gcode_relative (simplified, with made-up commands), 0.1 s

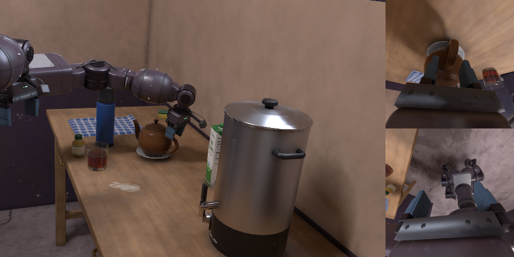R 451 83 1109, 0 0 -100, 0 -100 0, 94. L 683 679 922, -24 6 -97, -24 -97 -1, 45. Camera 1237 -794 1506, -29 90 -33, 93 34 10

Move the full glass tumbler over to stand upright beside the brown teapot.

T2 G91 G1 X-2.9 Y-16.3 Z6.8 A0.0 B-0.5 C0.0 S85.0
